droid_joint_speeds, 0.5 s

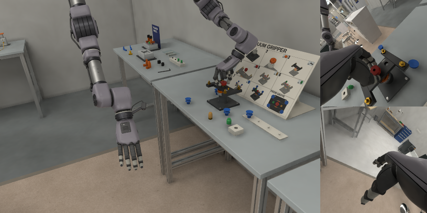R joints 43 -5 10 164 17 -164, 615 -96 44, 0 0 -100, 100 0 0, 96, tips 15 -12 123, 26 105 124, 5 106 125, -16 106 122, -40 102 103. L joints -13 42 94 78 -83 -99, 280 411 120, 0 1 -100, 10 100 1, 30, tips 15 -25 124, 22 -69 126, 5 -70 125, -12 -42 56, -27 -39 51. Torso joints 715. Base. Camera 1408 -143 640, -87 17 -46, 23 97 -8

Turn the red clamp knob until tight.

[0.00, 0.00, -0.01, 0.00, 0.00, 0.00, 0.00, 0.000, 0.000, 0.000, 0.000, 0.000, 0.000, 0.000, 0.000, 0.000, 0.000, 0.000, 0.000, 0.000, 0.000, 0.000, -0.70, 0.09, 0.47, -0.66, 1.51, 2.03, 0.63, 0.000, 0.002, 0.000, 0.000, -0.003, 0.000, 0.000, 0.000, 0.000, 0.000, 0.002, 0.015, 0.001, 0.003, 0.014, 0.000, 0.000, 0.000, 0.000]
